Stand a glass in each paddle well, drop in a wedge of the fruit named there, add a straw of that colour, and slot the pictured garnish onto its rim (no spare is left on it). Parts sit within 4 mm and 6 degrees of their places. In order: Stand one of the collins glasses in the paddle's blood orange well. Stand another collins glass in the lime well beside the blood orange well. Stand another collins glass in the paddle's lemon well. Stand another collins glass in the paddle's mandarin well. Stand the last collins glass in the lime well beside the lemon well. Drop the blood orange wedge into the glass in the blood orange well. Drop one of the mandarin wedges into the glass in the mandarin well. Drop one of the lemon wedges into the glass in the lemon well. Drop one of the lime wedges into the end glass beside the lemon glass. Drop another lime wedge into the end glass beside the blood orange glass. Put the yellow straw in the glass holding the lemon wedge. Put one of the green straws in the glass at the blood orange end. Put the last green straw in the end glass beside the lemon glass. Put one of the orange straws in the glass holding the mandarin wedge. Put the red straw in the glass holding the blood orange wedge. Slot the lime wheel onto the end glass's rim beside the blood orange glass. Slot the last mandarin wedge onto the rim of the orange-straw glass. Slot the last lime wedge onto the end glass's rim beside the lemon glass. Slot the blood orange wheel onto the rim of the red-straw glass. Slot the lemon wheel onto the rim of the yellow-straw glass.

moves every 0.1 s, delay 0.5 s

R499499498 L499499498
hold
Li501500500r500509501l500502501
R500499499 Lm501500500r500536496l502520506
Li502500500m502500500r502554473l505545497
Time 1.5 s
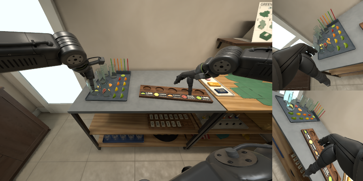C540 R562572342500600500462500593081t513490603i518589604m503590605r489590602l476588586e619521263 L450563341500600500538500407080t513510603i518411604m503410605r489410602l476412586e410512260 E478540

Lr502545457l506552474
L500500499r502522461l504534460
hold
Ll500500487
Lr500500498l501500498
R499498498 L499498498r500500498l500500498
R499493498e500494501 L499493498e500495500
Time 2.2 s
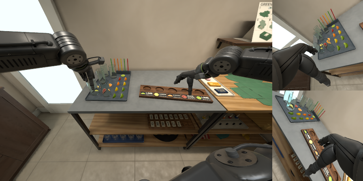C540 R562572342500600500462500593081t513490603i518589604m503590605r489590602l476588586e619521263 L449563341500600500538500407080t513510603i519411604m505410605r490456589l479445590e410512260 E478540

R499487498e500488501 L499487498e500488500
R500479498e500480501 L499479498r500499499e500480501
R500473498e500475501 L499473498e500475501
R500466498e500472501 L500467498e501471500
R499465499e500471501 L500466499r500500499e501470500
R499467499e500471501 L500467499e501470500
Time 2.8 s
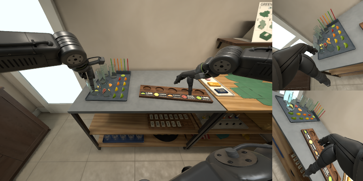C540 R562572342500600500462500593081t513490603i518589604m503590605r489590602l476588586e619521263 L450563341500600500538500407080t513511603i520411604m505410605r491467557l482467551e410512260 E478540

R499469499e500471501 L499469499e501471501
R499470498e500471501 L499470499e500472501
R499469498e500471501 L499470498e500471501
R499469498e500471501 L499469498e500471501
R500471498e500471501 L499470498e500471501
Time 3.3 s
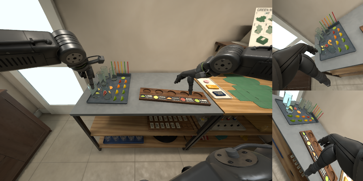C540 R563571342500600500462500593081t513490603i518589604m503590605r489590602l476588586e619521262 L450562341500600500538500407080t513511603i520411604m505410605r491466556l482467551e410512260 E478540

R500471498e500471501 L499471498e500471501
R500469498e500471501 L499470498e500471501
R499469499e500471501 L500470498e500471501
R499470499e500471502 L500470498e501471501
R499471498e500471502 L500471498e501471501
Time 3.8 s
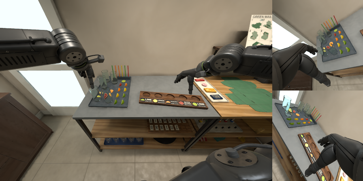C540 R562570342500600500462500593081t513490603i518589604m503590605r489590602l476588586e619520262 L450562341500600500538500407080t513511603i520411604m505410605r492467555l482467551e410511259 E478540

R499471498e500471501 L499471499e500471501
R500470498e500471501 L499470499e500471501
R500471498e500471501 L499471498e500471501
R500474498e500471502 L499475498e500472501
R499481498e500476502 L499481498e500478502
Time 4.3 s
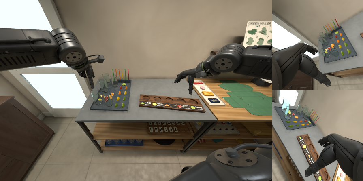C540 R562570342500600500462500593081t513490603i518589604m503590605r489590602l476588586e619521262 L450561341500600500538500407080t513511603i520411604m505410605r492467555l482467551e410512259 E478540

hold
hold
hold
hold
hold
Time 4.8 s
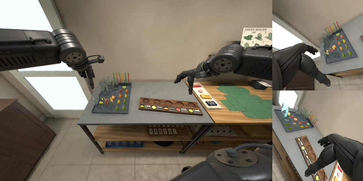C540 R563571342500600500462500593081t513490603i518589604m503590605r489590602l476588586e619520262 L450562341500600500538500407080t513511603i520411604m505410605r492467555l482467551e410511259 E478540

hold
B501499498
B504496491
B509493480
B513489469
B518484459
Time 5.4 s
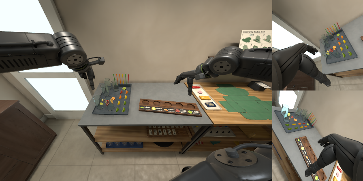C540 R562572342500600500462500593081t513490603i518589604m503590605r489590602l476588586e619521262 L450563341500600500538500407080t513511603i520411604m505410605r492467555l482467551e410513260 E478540

B521480450
R503500501 B525477442
B527474435
B530472429
B531470424
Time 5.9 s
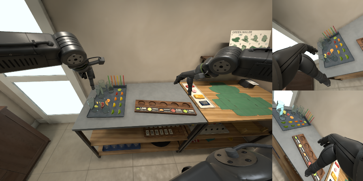C540 R563572343500600500462500593081t513490603i518589604m503590605r489590602l476588586e618521265 L450563342500600500538500407080t513511603i520411604m505410605r492467555l482467551e410513258 E478540

B533468421
B533467420
B533468419
B533468420
B532469423
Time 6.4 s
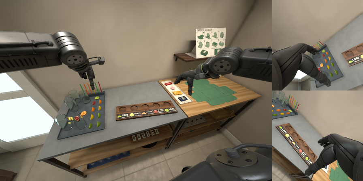C540 R563572342500600500462500593081t513490603i518589604m503590605r489590602l476588586e617521264 L450563341500600500538500407080t513511603i520411604m505410605r492467555l482467551e409513255 E478540

B530471427
B528473432
B526476438
B523479446
B519483455
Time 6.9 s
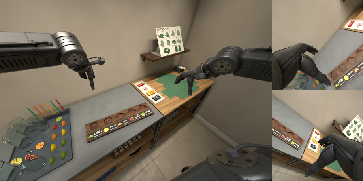C540 R563572342500600500462500593081t513490603i518589604m503590605r489590602l476588586e617521263 L450563341500600500538500407080t513511603i520411604m505410605r492467555l482467551e409512254 E478540

B515486465
B511490475
B506495486
hold
hold
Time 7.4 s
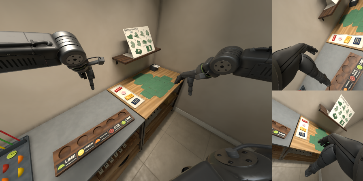C540 R562572342500600500462500593081t513490603i518589604m503590605r489590602l476588586e617521262 L449563341500600500538500407080t513511603i520411604m505410605r492467555l482467551e409512256 E478540

hold
hold
hold
hold
E512501
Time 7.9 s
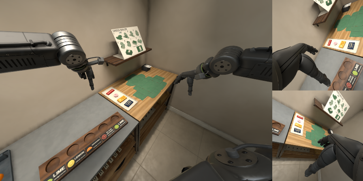C540 R562572342500600500462500593081t513490603i518589604m503590605r489590602l476588586e618521261 L449563340500600500538500407080t513511603i520411604m505410605r492467555l482467550e409512259 E478540

E535504
E568508
E600512
E627515
E645517
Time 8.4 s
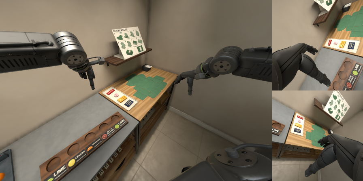C540 R563572342500600500462500593081t513490603i518589604m503590605r489590602l476588586e619521263 L450563341500600500538500407080t513511603i520411604m505410605r492467555l482467551e410513260 E478540

E652518
E648518
E632516
E606512
E571508
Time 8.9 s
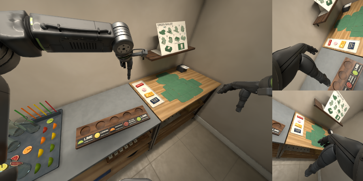C543 R606571306500600500506500600081t513490603i518589604m503590605r489590602l476588586e622520210 L504562354500600500494500400080t513511603i520411604m505410605r492467555l482467550e433511298 E504543

hold
hold
hold
hold
hold
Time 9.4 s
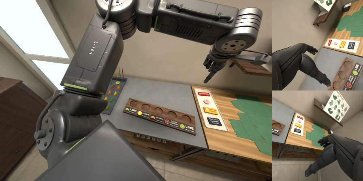C548 R632569222500600500570500572081t513490603i518589604m503590605r489590602l476588586e581518138 L586560325500600500430500428080t513511603i520411604m505410605r492467555l482467551e495510328 E545547

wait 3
R498499500 L499501498499501500500
L501503493498503500500e504507503
L504506488496505499500e507513506
L506509482495507498500e509520509
L509511477492510498500e511527511
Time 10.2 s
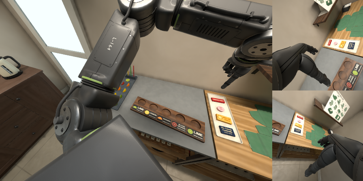C549 R631569210500600500576500565081t513490603i518589604m503590605r489590602l476588586e573518132 L594560317500600500424500435080t513511603i520411604m505410605r492467555l482467550e504509329 E550548

L510512472490512497500e513535513
L511512469488513495500e513542515
L511511469486513494500e513550516
L511509471484513492500e512557516
L511506476482511490500e509563515
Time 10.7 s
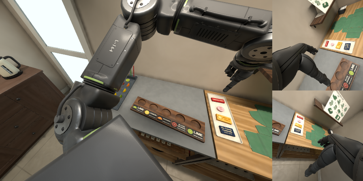C549 R631569210500600500576500565081t513490603i518589604m503590605r489590602l476588586e573518132 L596562313500600496421498439080t513511603i520411604m505410605r492467555l482467550e505512330 E550548

L509504484480509488500e506570513
Re502502501 L508503495479506487500e501578511
L505503508478503485500e494584508
L502506525478498485500e488588503
L497512543478492485500e480590498
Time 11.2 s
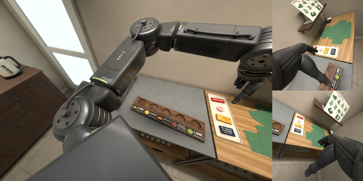C549 R631569210500600500576500565081t513490603i518589604m503590605r489590602l476588586e573518132 L601567301505598479411495455080t513511603i520411604m505410605r492467555l482467550e510528336 E550548

L490521561479487486500e472590493
L481534578481481488500e463589487
L469548593483476490500e455586481
L453563603486472494500e447581475
L435577609489468499500e439574469
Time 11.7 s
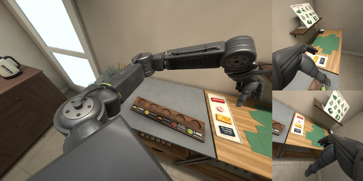C549 R630569210500600500576500565081t513490603i518589604m503590605r489590602l476588586e572518132 L604568300520586452408500461080t513511603i520411604m505410605r492467555l482467550e510557340 E550548

L415590610492465504500e433566464
L395598606494464509500e429557460
L374602598497463513500e425547458
L356600587500464518500e423536456
L341594573502465522500e423525455
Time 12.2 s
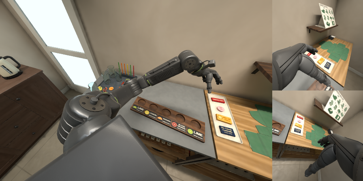C549 R631569210500600500576500565081t513490603i518589604m503590605r489590602l476588586e573518131 L596582332546568443422500438080t513511603i520411604m505410605r492467555l482467550e496591335 E550548

L331582558503467526500e425514455
L325568544504469528500e428505456
L325552530505472530500e432497459
L330535519506475530500e436491461
L339520509505479530500e442486465
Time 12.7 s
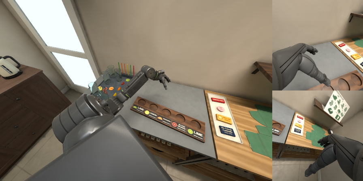C549 R631569210500600500576500565081t513490603i518589604m503590605r489590602l476588586e573518131 L554619371560571464460488409080t513511603i520411604m505410605r492467555l482467550e469613320 E550548

L352506503505481528500
L368495498504484527500
L386488495504487524500
L405484493503489521500
L424483493503492518500
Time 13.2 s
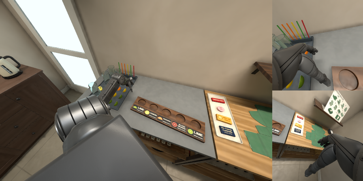C549 R631569210500600500576500565081t513490603i518589604m503590605r489590602l476588586e574518132 L487644387540591488502486401080t513511603i520411604m505410605r492467555l482467550e442616303 E550548

L443485494502494514500e481486489
L463489496501496510500e486489493
L480493497
hold
hold
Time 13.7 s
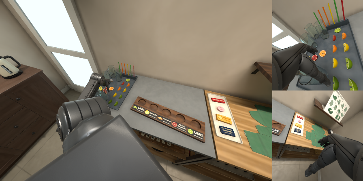C549 R631569210500600500576500565081t513490603i518589604m503590605r489590602l476588586e574518132 L439642386511599498525496403080t513511603i520411604m505410605r492467555l482467550e425609292 E550548

L499499500
hold
hold
L500511500501500500500
L500522500t500497501i500505501m500503500
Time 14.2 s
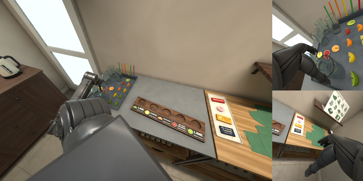C549 R631569210500600500576500565081t513490603i518589604m503590605r489590602l476588586e574518132 L427638385500600500529500404080t513511603i520411604m505410605r492467555l482467550e420605289 E550548

L499530500t500492501i500511501m500508500
L500530500t500488501i500512501m500512500
L500522500t500494500i500505500m500511500
Lt500496500i500499500m500505500
Lt500496501i500502500m500501500
L500502499t500488501i500506500m500503500r500499498l501500498
Lt500481501i499510501m500508500r500500497
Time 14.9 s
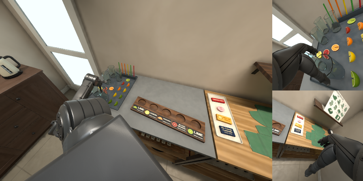C549 R631569210500600500576500565081t513490603i518589604m503590605r489590602l476588586e574518132 L426643385500600500529500404080t513508604i520416605m505414605r492467555l482467550e421607289 E550548

Lt500480501m500509500
L499499499t501480500i499511501m500511500r500500498l501500498
L499489499m500511499r500500498l501500498
L501478499r500500498
L510470497500504499500r500500498l500500498
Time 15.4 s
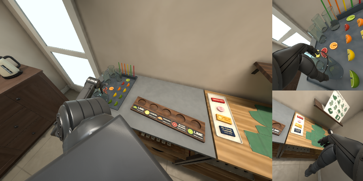C549 R631569210500600500576500565081t513490603i518589604m503590605r489590602l476588586e574518132 L426649385500600500529500404067t513501605i520421605m505421605r492466554l482467550e422608288 E550548

L523470492500508500500
L543476485500515500500r500500498l500500498
L562483479500522500500
L575489474500527500500e498499494
L582493472500530499500r500499498l500499499e499499497
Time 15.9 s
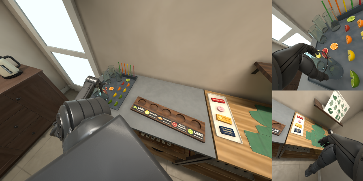C549 R631569210500600500576500565081t513490603i518589604m503590605r489590602l476588586e574518132 L426646385500600500529500404065t513500605i520422606m505421605r492467552l483467547e422608288 E550548

L585496471500531499500e500499502
L586498471500532499500
L587499470500532499500
L587500470500532499500
L587500470500532499500
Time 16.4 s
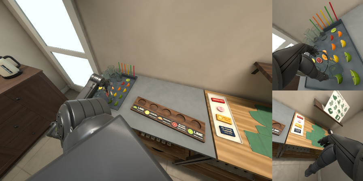C549 R631569210500600500576500565081t513490603i518589604m503590605r489590602l476588586e574518132 L446638379499600501506501400065t513500605i520422606m505422605r492467549l482467545e421607286 E550548

L587499470500532499500
L587499470500532499500
L586499470500532499500r500499499l500499499
L586499471500532499500
L586499471500532499500
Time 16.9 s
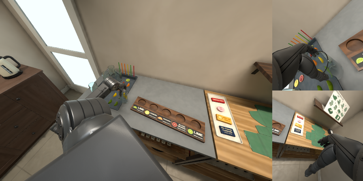C549 R631569210500600500576500565081t513490603i518589604m503590605r489590602l476588586e574518132 L479638368500600501465501406065t513500605i520422606m505422605r492466548l482466544e422607289 E550548

L587499471500532499500e546501546
L586499471500531499500r499499500e552500544
L585499471500531499500e560502537
L585499471500531499500
L586498471500532499500
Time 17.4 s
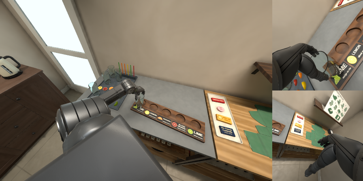C549 R631569210500600500576500565081t513490603i518589604m503590605r489590602l476588586e574518132 L513638357500600501429501429065t513500605i520422606m505422605r492465547l482465543e431609303 E550548

L586498471500532499500
L587498471500532499500
L585499471501531499500
L580500472501529499500
L572501475501526499500
